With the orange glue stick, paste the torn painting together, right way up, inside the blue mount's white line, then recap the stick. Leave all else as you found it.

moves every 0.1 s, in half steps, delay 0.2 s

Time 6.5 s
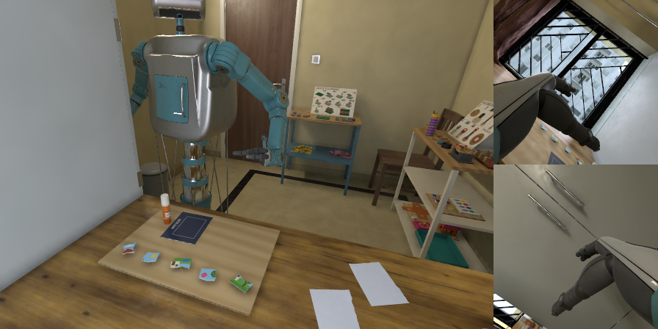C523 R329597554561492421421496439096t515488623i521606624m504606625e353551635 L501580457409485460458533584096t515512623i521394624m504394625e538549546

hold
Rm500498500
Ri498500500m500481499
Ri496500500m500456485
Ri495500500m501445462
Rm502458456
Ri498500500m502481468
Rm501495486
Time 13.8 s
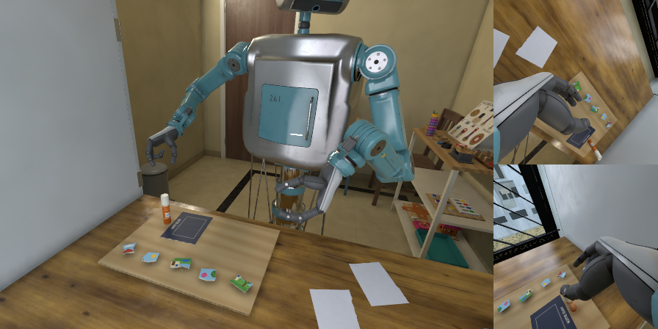C523 R436583442528564428407500463029t515516624i515577625m506543575e447542559 L523576375404525513480407530038t515479624i524427625m506427625e614574423

hold
R502500501
hold
R500506500e508514502 L501506498
R500518500e527546504 L501518498e498520504
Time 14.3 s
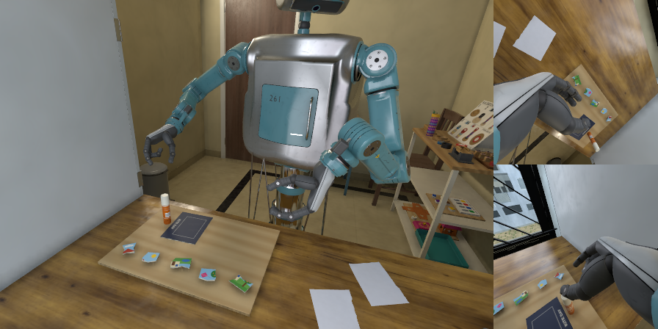C523 R436582441526567431406500465029t515516624i515577625m506543575e444542555 L520576375404524516480405524038t515479624i524427625m506427625e608573418

R500534500e543578503 L501536498e493538505
R500548500e551594501 L500548500e491550509
R500556500e554596495 L500556500e490554511
R500552500e546586493 L500552500e492552507
R500546500e537576493 L500546500e491550505
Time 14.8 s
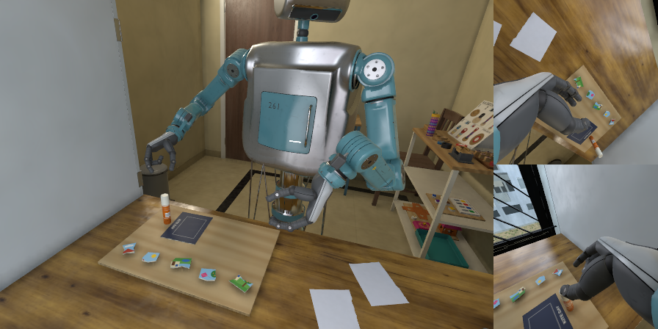C523 R436590441526567431406500465029t515516624i515577625m506543575e452556556 L520584375404524516480405524038t515479624i524427625m506427625e607580420

R500540500e533570492 L500540500e490548502
R500538500e536570491 L500536500e490548502
R500528500e533568487 L500526500e487546498
Re530550488 Le487528498
R500500500
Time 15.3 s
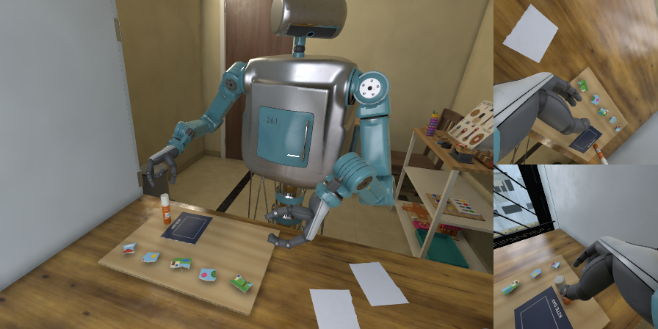C523 R436602441526567431406500465029t515516624i515577625m506543575e462576554 L520596375404524516480405524038t515479624i524427625m506427625e605593421

hold
hold
hold
hold
R504512493t500501500i500499500 L492504503506500505500
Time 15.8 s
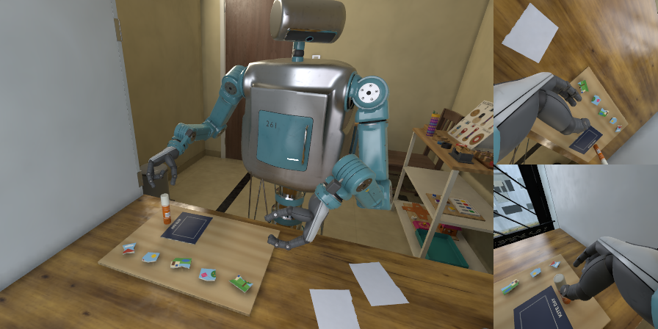C523 R435602441526567431406500465029t515516624i515577625m506543575e466582552 L520596375404524516480405524038t515479624i524427625m506427625e603596421

R505522485t501509499i501492499m500500498 L484508505512500508500
R506528478t500502500i500498500m500500499 L479510506513502511500
R509530478t500508499i500493499 L479508506513502511500
R508528479t499498501i499502501m500500501 L480508504513502511500
R508522479 L480508504513502509500e497498496
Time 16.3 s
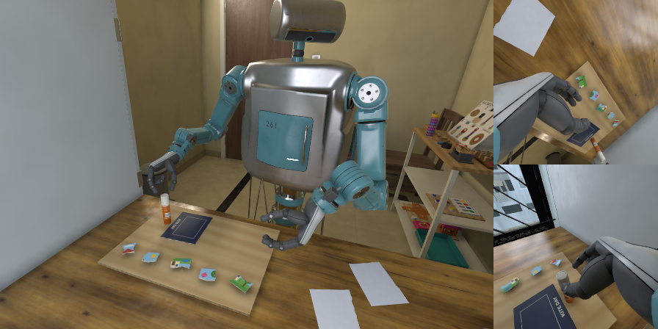C523 R437606437526567431406500465022t516521624i516573625m506543574e468585550 L517597376403517518486403518038t515479624i524427625m506427625e601597422

R506518483 L479508506513502509500e504498493
R505514485t500503500i500497500 L482508505513502509500e503498495
Rt500506500i500494500 L489504504e501500498
R501502498t500506500i500493500 L497500501503500504500e503500499
Rt500505500i500494500 L500500500
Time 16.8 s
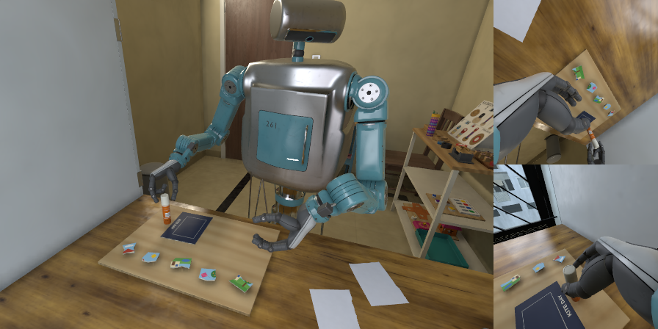C523 R438612433526567431406500465022t515521625i515573626m506543574e470589545 L512599377403507522495400506038t515479624i524427625m506427625e600597422

Rt500505500i500493500
Rt500505500i500493500
Rt500505500i500495500
Rt501511497i502488496m500500499
Rt502522492i504478491m500500497
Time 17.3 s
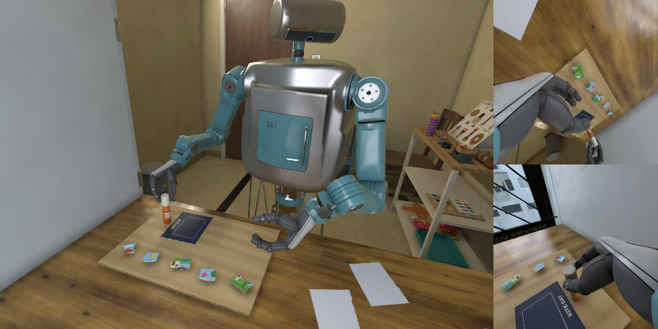C523 R438612433526567431406500465012t515527625i515565626m506543574e470589544 L512599377402506521496400506038t515479624i524427625m506427625e600597421

Rt503531487i506469486
Ri505471487m500500497
R502490496499498497500t503532487i506470486m500500497
R506480492497498492500m500500497
R512476484495500482500m500500497
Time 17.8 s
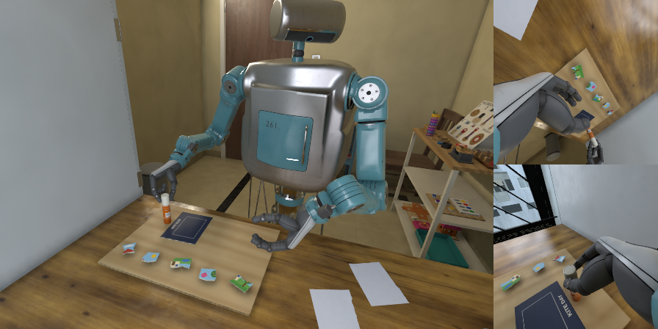C523 R439612433526567431406500465009t515529624i516563625m507544571e470589544 L512599377402506521495400506038t515479624i524427625m506427625e600597421

R519478474494500472500
R531482460492498462500m500500497
R539488448488498452500
R544494442486498442500m500500497
R548498439485496439500
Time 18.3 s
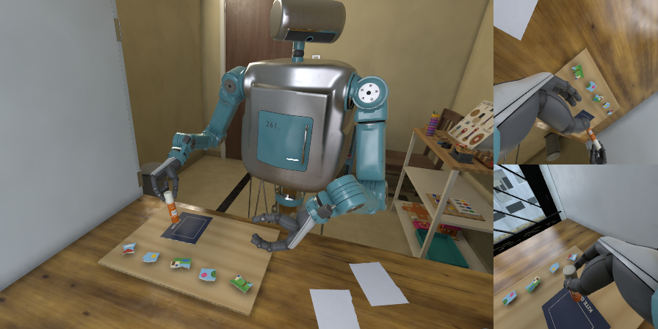C523 R444606426542555428409520463009t515529624i515562625m507544567e467590540 L512599377402506521495400506038t515479624i524427625m506427625e600597421

R551500436485496439500m500501497
R551500436485498439500
R554500435486498437500
R554500435486496437500
R554500435485496439500
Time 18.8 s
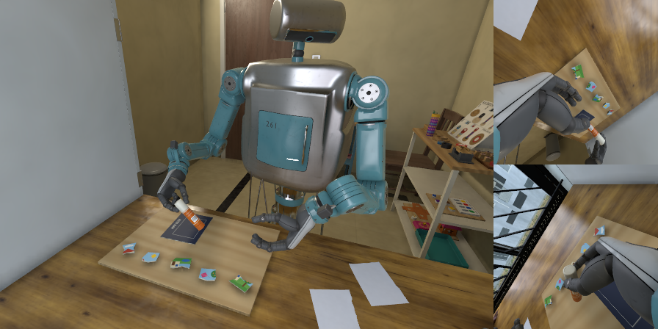C523 R458604409563515424433559456009t515529624i515562625m507545563e469595526 L512599377402506521495400506038t515479624i524427625m506427625e600597421

R556500436485498439500
R554500440486498442500
R551500442489498446500e519504452
R542500451490498453500e503500462
R535500461492498462500e503498470
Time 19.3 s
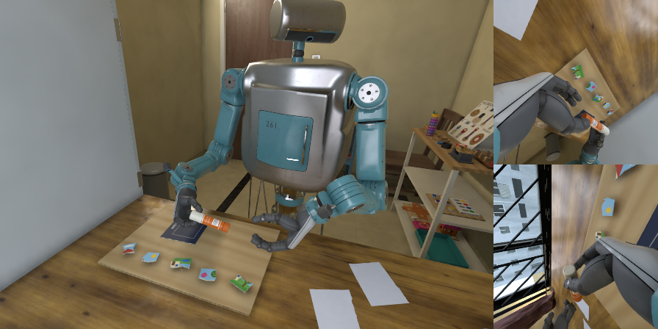C523 R473602392561470427474579445009t515529624i515562625m507545563e477599510 L512599377402506521495400506038t515479624i524427625m506427625e600597421

R520500478494500479500e504500482
hold
hold
R500500500
hold
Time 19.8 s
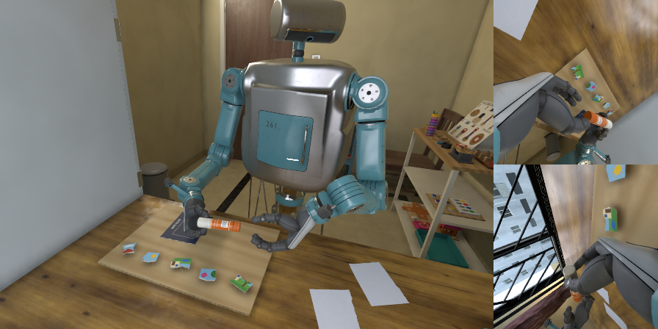C523 R478601386553453430492580440009t515529624i515562625m507545563e478599504 L512599377402506521495400506038t515479624i524427625m506427625e600597421

L494502504507498499500t500499500i500501500m500501500
L481506511520494501500
L467508517528492502500e486500497
R500500500501500498500 L458506517528492502500e493496488
L461506512520494501500e493494483
L467502508509496500500e491494487
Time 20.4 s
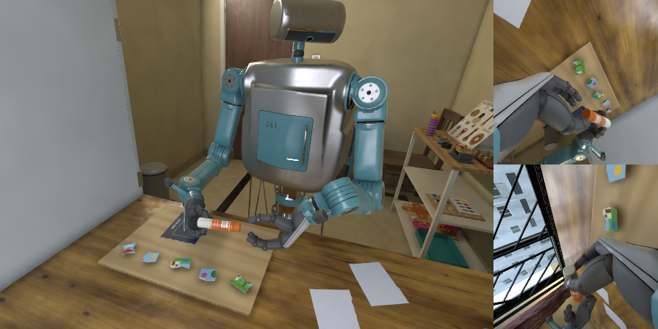C523 R478601386553453430492580441009t515529624i515562625m507545563e478599504 L508600379402503519496400494036t515479624i524427625m506428625e598597422

L478500505503498499500e494496490
L490500502e498498495
hold
hold
Lt500496500i500505500m500505500
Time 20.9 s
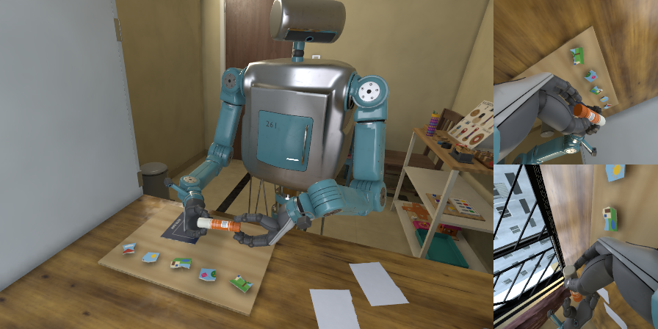C523 R478601386553453429492580441009t515529624i515562625m507545563e478599504 L501600381401501516497401484036t515479624i524428625m506428625e596596419

hold
Lt500496500i500505500m500505500
Lt500497500i500505500m500505500
Lt500497500i500505500m500505500
Lt500497500i500506500m500505500
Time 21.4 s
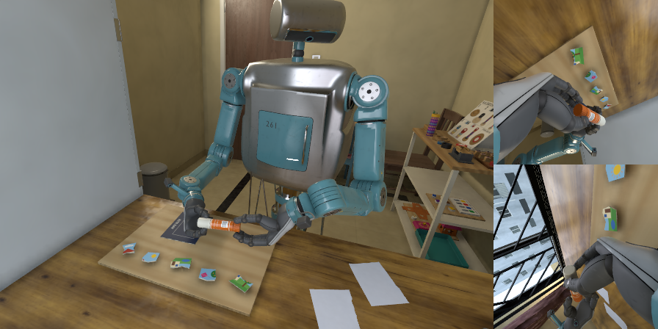C523 R478601386553453429492580441009t515529624i515562625m507545563e478599504 L501600381401501516497401484027t515475624i524433626m506433625e596596419

Lt500496500i500506500m500505500
Lt500501500i500506500m500505500
Lt500495499i500503499m500503499
Lt501482495i499507497m500507496
Lt503470489i498511495m499511494
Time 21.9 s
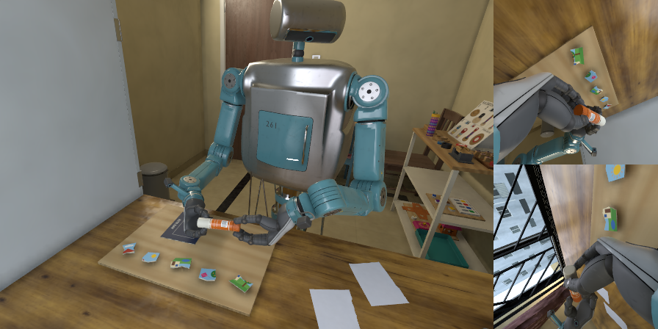C523 R478601386553453429492580441009t515529624i515562625m507545563e478599504 L501600381401501516497401484019t515474625i524440626m506439626e596596419

Lt503469488i497513494m499513493
Lt503470488i497515494m499515493
hold
hold
hold
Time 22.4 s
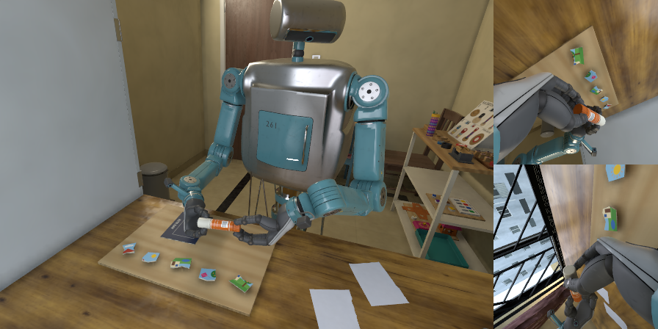C523 R478601386553453429492580441009t515529624i515562625m507545563e478599504 L501600381401501516497401484016t516470624i524440625m506439625e596596419

R501498503514500498500e471494510 L500500500487500503500
R501496503529498496500 L500500500471500506500
R502494505540498495500 L500500500456500507500
R503494504548498493500 L500500500449500508500
R501494503554500491500t505531487i506470487 L500498500445500508500
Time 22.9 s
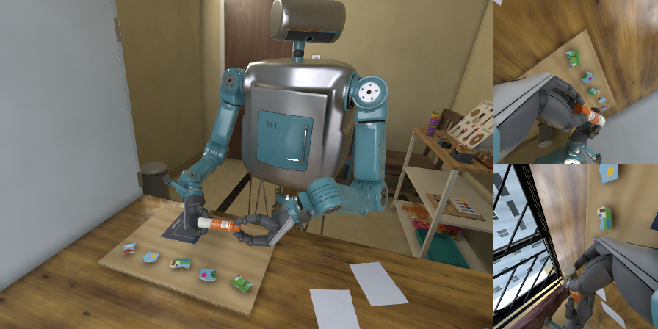C523 R478601386553462424494588452009t515529624i515562625m507545563e473598505 L501600381401501516499400498015t516470624i524440625m506439625e598597420

R499492502554500491500 L499498502442500509500
R499492502554500491500 L499500502442500509500
R500492500555500492500 L500500500444500510500
R498490499555500492500 L500500500444500510500
R499492497555500492500 L500500500444500510500
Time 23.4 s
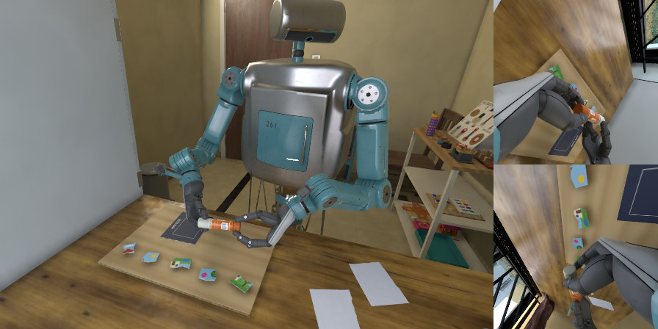C523 R479601386552497414501600497009t516530624i515563626m507545563e464594499 L501600381401501516506412547015t516470624i524440625m506439625e605598428

R499492497554500491500 L500500500445500508500
R501492498551498492500 L500500500446500509500
R501494498546498493500 L502500501454500508500
R501494498537498493500e482460451 L502500501463500507500
R498496499521500497500 L500500500478500505500
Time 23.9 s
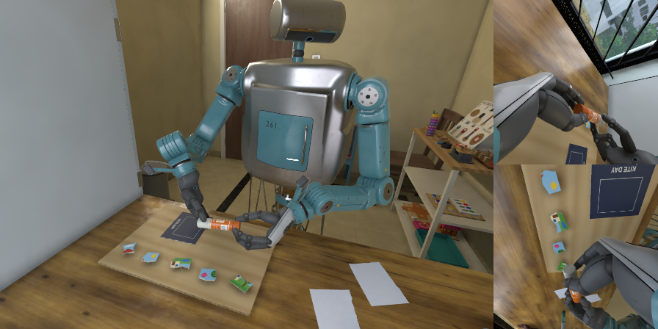C523 R478600386553533422508590543009t516530624i515563626m507545563e458586482 L501600381401501516513446583015t516470624i524440625m506439625e610599434

Lt502478492i497512496m499511495
Lt500492498i499504499m500504499
Lt500501500i500499500m500499500
Lt500501500
Lt500501500i500498500m500498500
Lt500502500i500498500m500498500
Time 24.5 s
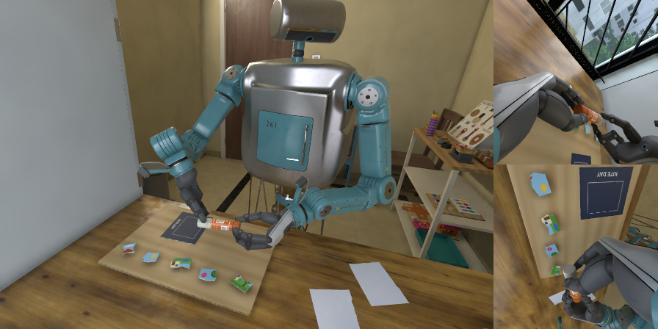C523 R478600386554542427510583555009t516530624i515563626m507545563e455580475 L501600381401501515514459590019t516472624i524438626m506438626e612599436

Lt500505500i500494500m500493500
Lt500508500i500490500m500491500
Rt502530488i506469486 Lt499505500i500492500
hold
Li499499500
hold
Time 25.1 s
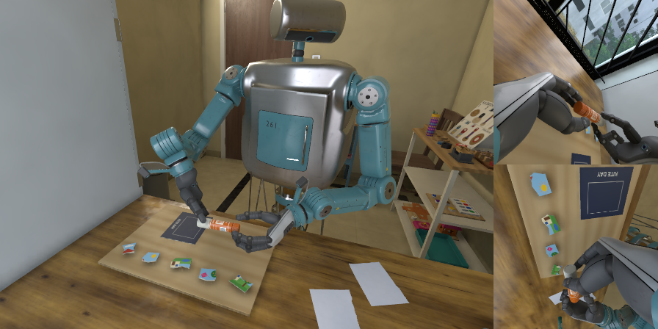C523 R478600386554542427510583555009t516530624i515563626m507545563e455580475 L501600381401501515514458590035t516479624i524429626m506429626e612599436

L497500501
L486500502
L473500505
L462500506
L454500507
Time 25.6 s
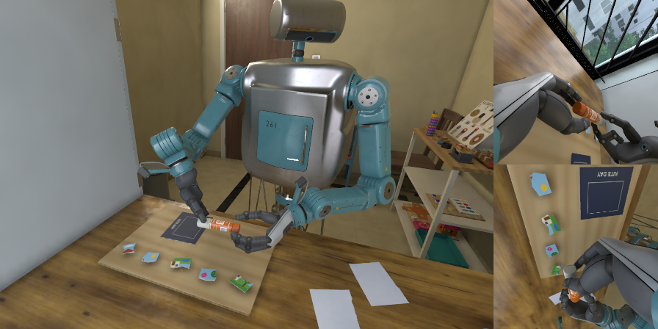C523 R478600386554542427510583555009t516530624i515563626m507545563e455580475 L500600381401501515514458590037t515479624i523427626m506428626e611599436

L456500507
L466500506
L480500504
L493500501
hold
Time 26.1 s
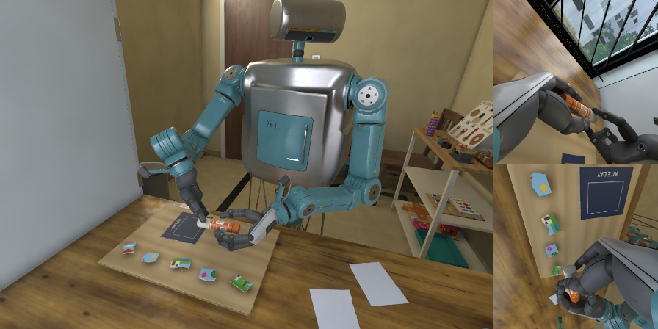C523 R478600386554542427510583555009t516530624i515563626m507545563e456580475 L489600383401500515514459590037t515479624i523427626m506428626e600600437

hold
L499500497500508500500t500498500i500502500m500502499
L500502496501514503500t501491499i500505499m500505499
Lt500496500i500505500m500505500e524490452
L501502498500504500500t500497500i500505500m500504500
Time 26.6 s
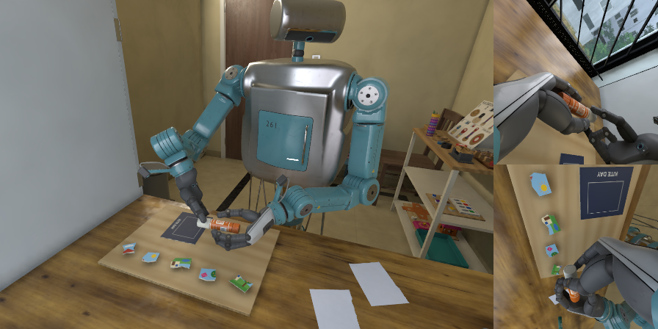C523 R478600386554542427510583555009t516530624i515563626m507545563e456580475 L488600383402501517516458590036t515479624i523428626m506428625e600600436

Lt499498500i500504500m500504500
L500498500t500498500i500505500m500505500
Lt500497500i500505500
Lt500497500i500505500m500504500
L500500500t500502500i500505500m500505500
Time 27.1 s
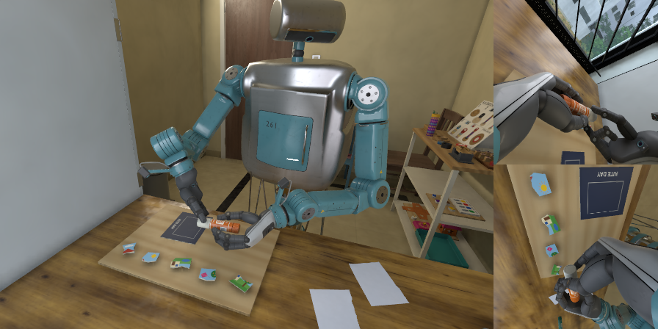C523 R478600386554542427510583555009t516530624i515563626m507545563e455580475 L488600383402500522520458589023t515473624i523435625m506435625e603599429

Lt501494499i500503499m500503499
Lt502481494i499508497m500507496
Lt503469489i498512495m499511494
Lt503471489i498513495m499512494
Lt503471489i497515495m499514494
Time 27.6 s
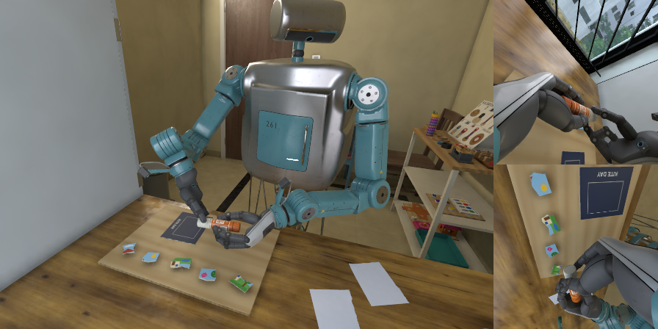C523 R478600386554542427510583555009t516530624i515563626m507545563e455580475 L489600382402500522520458589018t515472624i524439625m506439625e603599429

hold
Li497515494
hold
hold
Rt503537482i508462479
